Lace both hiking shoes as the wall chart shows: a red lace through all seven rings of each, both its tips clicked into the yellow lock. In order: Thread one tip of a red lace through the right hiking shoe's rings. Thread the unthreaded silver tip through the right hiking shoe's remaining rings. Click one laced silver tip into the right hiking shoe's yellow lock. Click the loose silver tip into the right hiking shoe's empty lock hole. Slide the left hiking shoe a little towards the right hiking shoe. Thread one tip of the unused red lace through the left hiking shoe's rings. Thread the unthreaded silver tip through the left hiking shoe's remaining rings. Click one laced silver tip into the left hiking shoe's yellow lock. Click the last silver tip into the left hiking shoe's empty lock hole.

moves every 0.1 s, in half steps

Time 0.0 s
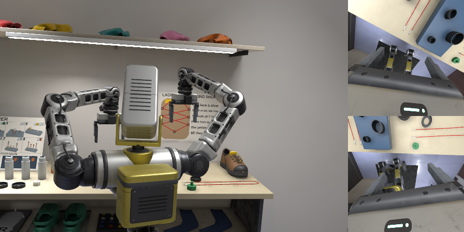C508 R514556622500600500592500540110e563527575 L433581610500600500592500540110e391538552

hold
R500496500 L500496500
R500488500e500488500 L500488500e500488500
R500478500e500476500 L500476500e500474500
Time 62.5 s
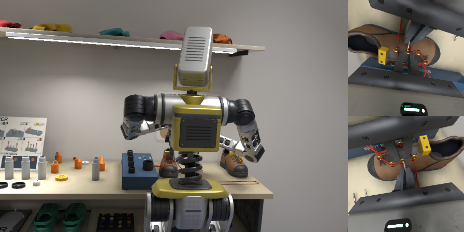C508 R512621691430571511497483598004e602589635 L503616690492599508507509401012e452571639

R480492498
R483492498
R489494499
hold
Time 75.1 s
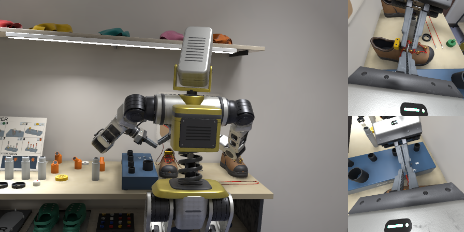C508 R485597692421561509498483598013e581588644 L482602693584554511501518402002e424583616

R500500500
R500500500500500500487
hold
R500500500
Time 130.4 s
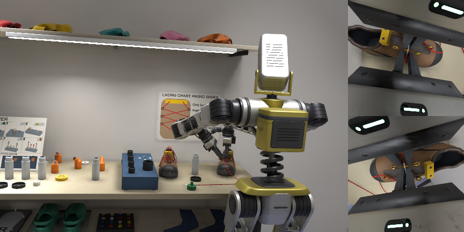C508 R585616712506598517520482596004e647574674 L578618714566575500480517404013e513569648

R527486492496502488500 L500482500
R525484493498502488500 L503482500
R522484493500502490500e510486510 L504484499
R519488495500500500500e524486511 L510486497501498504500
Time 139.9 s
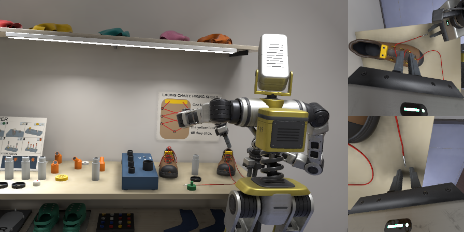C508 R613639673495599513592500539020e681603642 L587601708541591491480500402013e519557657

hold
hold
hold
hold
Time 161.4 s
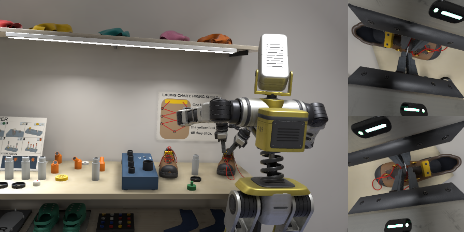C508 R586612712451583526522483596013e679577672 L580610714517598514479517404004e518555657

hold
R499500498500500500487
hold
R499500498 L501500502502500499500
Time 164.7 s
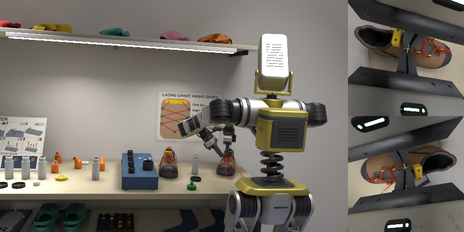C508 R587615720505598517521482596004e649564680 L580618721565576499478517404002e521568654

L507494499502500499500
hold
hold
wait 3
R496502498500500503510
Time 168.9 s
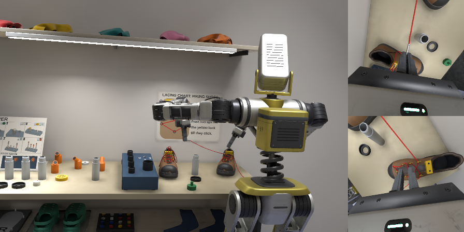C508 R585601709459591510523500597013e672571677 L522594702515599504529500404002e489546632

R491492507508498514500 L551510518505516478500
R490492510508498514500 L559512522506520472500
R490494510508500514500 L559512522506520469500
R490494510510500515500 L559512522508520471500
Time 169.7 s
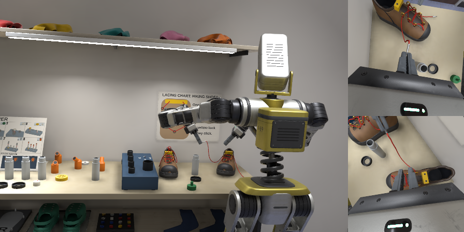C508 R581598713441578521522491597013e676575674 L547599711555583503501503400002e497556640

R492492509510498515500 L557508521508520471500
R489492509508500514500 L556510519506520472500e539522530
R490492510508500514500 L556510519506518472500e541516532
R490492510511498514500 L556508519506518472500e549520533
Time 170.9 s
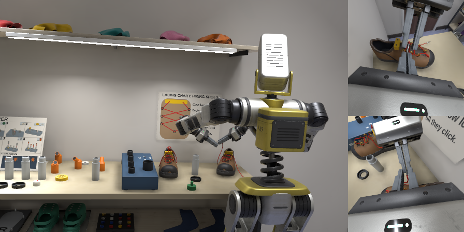C508 R573597718426561529523483596013e676581670 L571602720584553490477518404002e519565654

R500500500500500500487
hold
hold
hold
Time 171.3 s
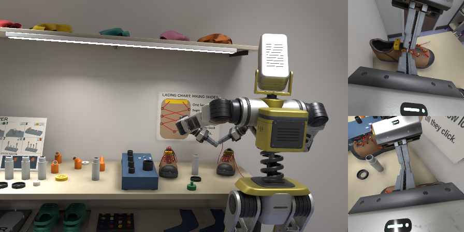C508 R573597718426561529523482596004e676581670 L571602720584554490477517404002e519565654

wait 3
L500500500500500500510
hold
hold
L500500500
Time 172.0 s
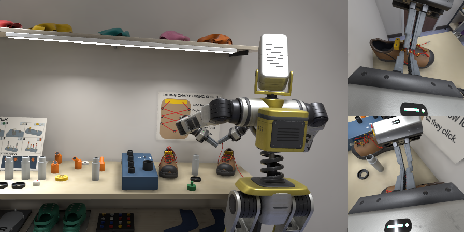C508 R573597718426561529523483596004e676581670 L571602720584554490477517404012e519565654

L496502501
L487510503
R504502505498500494500 L483514504498494501538
R512506511491502479500 L490510500497476505500
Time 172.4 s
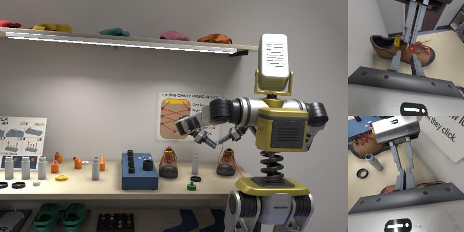C508 R574598719428564528522483596004e675580671 L568604720584554493481516403042e519565654

R520508515485504468500 L499502496493460508500
R522508518483504463500 L504496492492454509500e429510439
R523508520483502460500 L507494489492452509500e435498447
R525508518483502460500 L507494487492452509500
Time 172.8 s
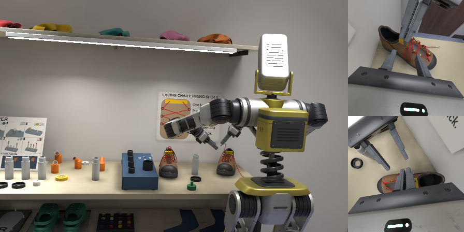C508 R579600723451585520521489597004e668571677 L569604718577561518515510402050e504568642

R525508518482504461500 L507494487493452508500
R525508516482504461500 L508492488493454508500
R523508513486504463500 L511494491491454507500
R517508509488504469500 L518498493489452506500
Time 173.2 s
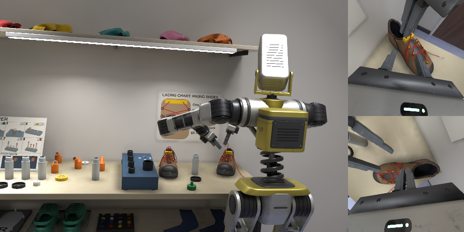C508 R584601726477597510522495598004e657561682 L571603716562567540548507413050e496564635

R513510507490502475500 L525502496490452503500
R510512503491502479500 L529504498488452502500
R507514499491502479500 L531504501488452502500
R507514499492502481500 L532506502488452502500
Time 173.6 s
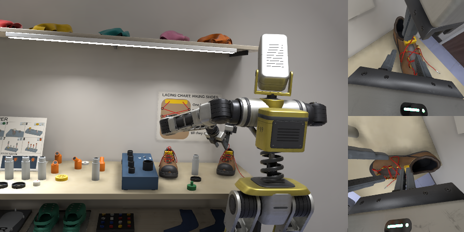C508 R586604727492600503523499597004e647557682 L577603716547571552573502432050e498564638

R506512501492502483500 L528506503488456502500
L515502503494474502500
R500500500500500497500
hold
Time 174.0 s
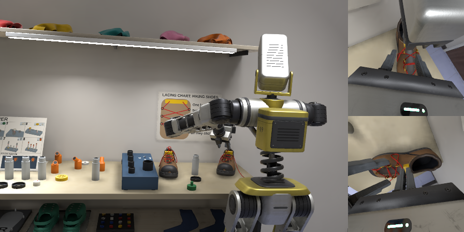C508 R586605727500600500523500597004e642555681 L581604716534575557585500448050e504567642

R500500500
L500500500
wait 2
R500506500
R501510502
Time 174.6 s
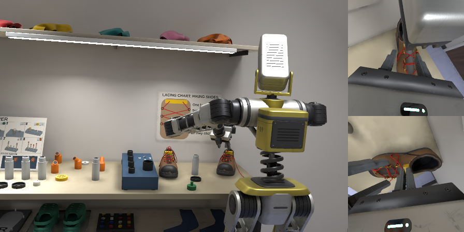C508 R586606727500600500523500597004e642555681 L581604716535575557585500448050e504567642

R501514502
R500514500
R500510500
hold
hold
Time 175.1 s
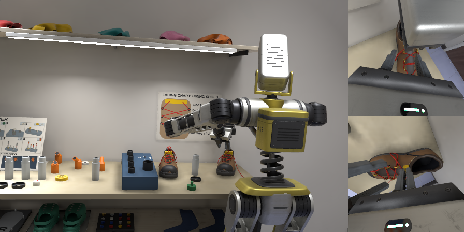C508 R587608727500600500523500597004e642556681 L581604716535574557585500448050e504567642

R498510501
R498514501
R498516501
R500520500
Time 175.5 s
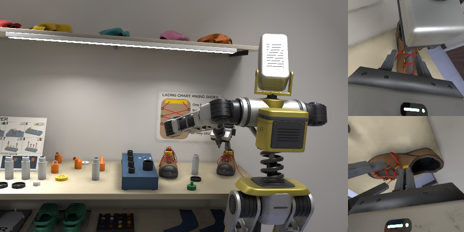C508 R587609727500600500523500597004e641556681 L581604716535574557585500448050e504567642

hold
hold
hold
hold
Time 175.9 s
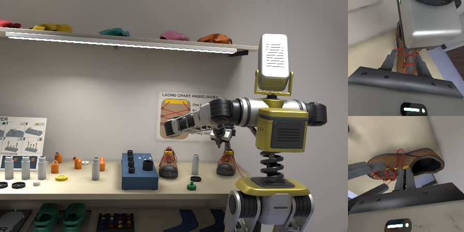C508 R586609727500600501523499597004e641556681 L581604716535574557585500448050e504567642

hold
hold
hold
hold
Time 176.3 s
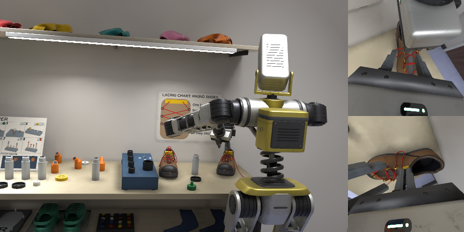C508 R586609727500600501523499597004e641556681 L581604716535574557585500448050e504567642

hold
hold
R500508500498500501512 L501492502505528496462
R500504500 L502482503509556495500
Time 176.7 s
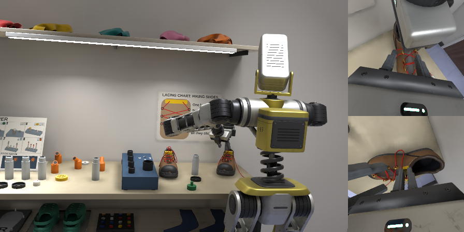C508 R587609727500600500523500597010e641557681 L581603716540573555580500441048e502566641

R500502500 L498478504512564496500
R500494500 L501476502513564494500
R500476500 L500476500513564494500
R500456497500502500516 L500478500511564494500
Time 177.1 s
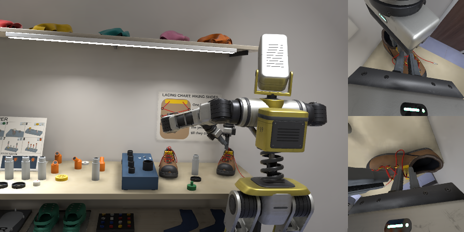C508 R586608727500600500523500597016e642556681 L581598717565567536544505410012e500561641

R513462472500516500500 L500478497511566494500
R531480442500532500500e570524508 L499476496513568494500
R542496418499542498500e582536501 L494476502516566495500
R545502413499546498500e580534495 L498478497513564494500
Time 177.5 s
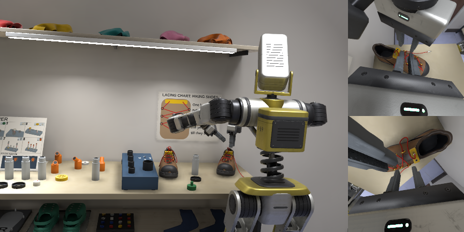C508 R592602716500600501543499590032e654559682 L580593716578562505495513401012e508562648

R544502411498548501500e579516496 L498486497509544495500
R546502410497548500500e577500497
R544504408497548500500e569492496
R543504409497548500500e562490494
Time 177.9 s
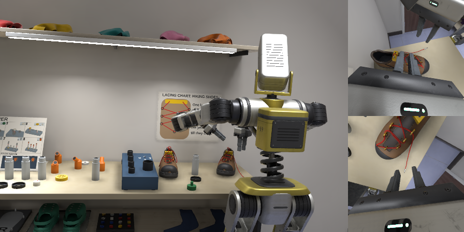C508 R603603694500600501575500566032e671561681 L580591716579560492477518404012e513561652

R541510416497548500500e555490492
R537520427497546500500e544504488
R529534441497536500500
R521548455497520500500
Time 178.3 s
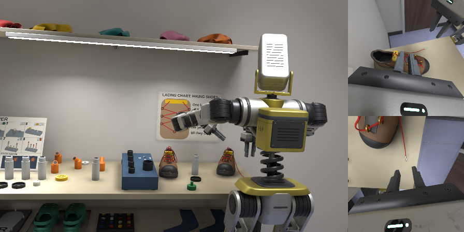C508 R611608680500600500591500541032e681562679 L580591716579560492477518404012e513561652

R514564473499508498500
R507578487
R502586496500502500500
R500586500
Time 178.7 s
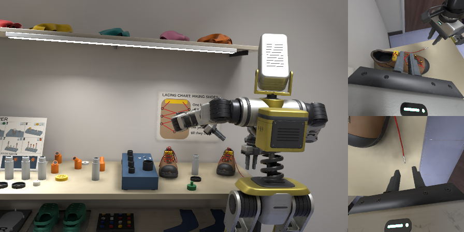C508 R612626677500600500592500538032e684570675 L580591716579561492477517404012e513561652

R500556500
R500520500
hold
R500500500
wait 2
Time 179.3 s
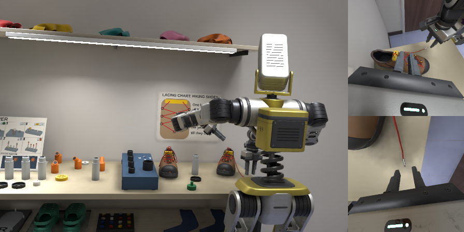C508 R612631677500600500592500538032e684573673 L580591716579561492477517404012e513561652

R496522501500506500485
R493544501500512500500
R494544499
R497530500e496506498
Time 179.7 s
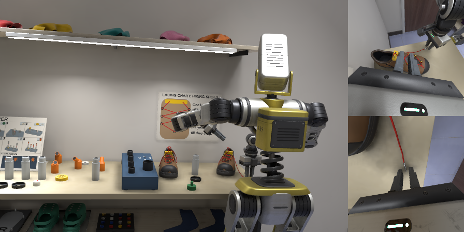C508 R611638677500600500594500533017e682576671 L580591716579561492477517404012e513561652

R500514500500502500500
hold
R500502500
R500502500500500500483
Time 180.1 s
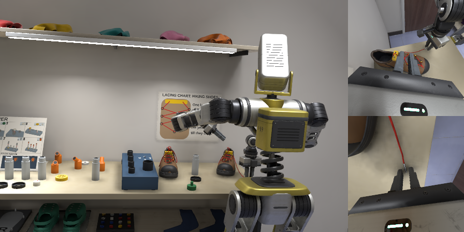C508 R611639677500600500595500533017e682576672 L580591716579561492477518404012e513561652

hold
hold
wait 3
R501466507508486504500 L507502497
R500432513517472505500 L515502496
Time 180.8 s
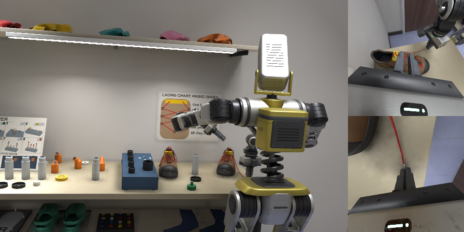C508 R611637678499600502593500537004e683575672 L581591715579560492477518404012e513561652

R501416517519468505500 L519502495
R501418517519470505500 L520504497
R500422523519470505500 L520504497
R501428527519468505500 L519502495
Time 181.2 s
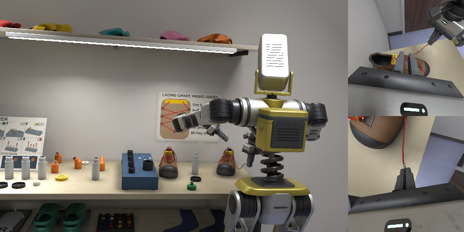C508 R611618682493598517582496557004e687566675 L585592715579561492477518404012e514562652

R502444532519468508500 L519502495
R500460536519470511500 L519504495
R498470540516470513500e537474491 L519504495
R498476540516470513500e537476488 L517504496
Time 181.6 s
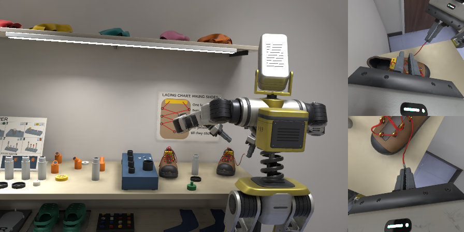C508 R611608690480594526566493575004e694560675 L589593714579561492477518404012e515563653

R499478544516470513500 L517504496
R499480544516470513500 L520504497
R498482542516470513500 L520502497
R495482542517468515500 L519502495
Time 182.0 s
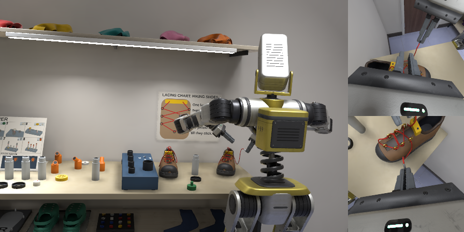C508 R611604698466589530550490586004e701556671 L593593713579561492477517404012e517564653

R492482545517468515500 L519504495
R486486547514470514500 L519504495
R475492543511474514500 L519506495
R469496535510478513500 L520508497
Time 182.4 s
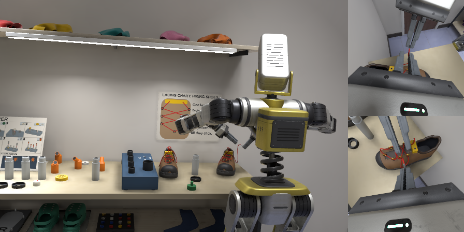C508 R607601709448580529529484594004e704556670 L598594712579561492477517404012e518564654

R479498519506486508500 L523514497e511500507
L526518497
L516510498
hold
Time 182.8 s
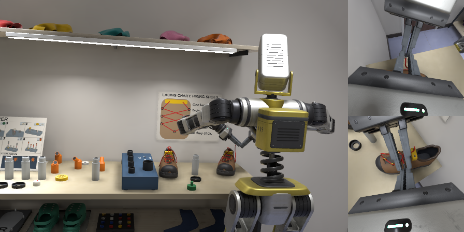C508 R604600711443577528523482596004e703557670 L603597711579561492477517404012e520565655

L498500501
L500500500500500500488
hold
hold
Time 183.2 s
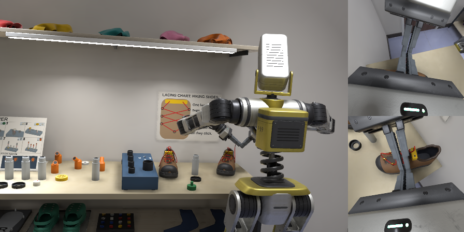C508 R605601711443577528523482596004e703557670 L602597711579561492477517404004e520565655

hold
hold
hold
hold
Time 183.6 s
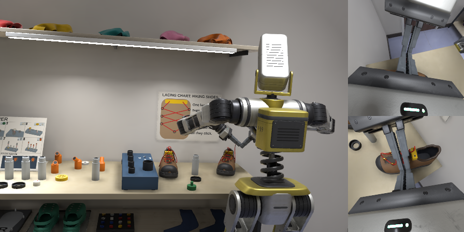C508 R605601711443577528523482596004e703557670 L602597711579561492477517404004e520565655

R498500501500500500510
R498500501500500500509
hold
hold
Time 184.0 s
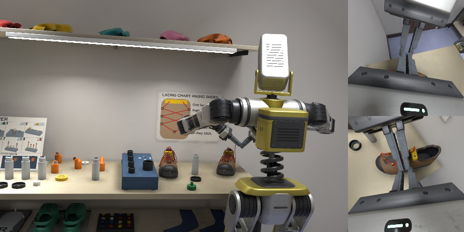C508 R604600711443577528523482596013e703557670 L602597711579561492477517404004e520565655

R502502499499500498537
R510510497499502498500 L500500503500500503500
R518518493500508500500 L498502507501500507500
R512514493498526504500 L494506518503498523500
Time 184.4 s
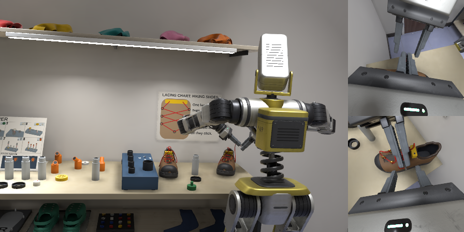C508 R606603711444578529526483595050e704557669 L602597712578562492477517404004e521564655

R499504493495544507500 L488510527504498540500
R491498492495552507500 L485510532503496549500
R488498494495554507500 L483508534503494549500
R488496494496554508500e463524514 L482508532503496549500
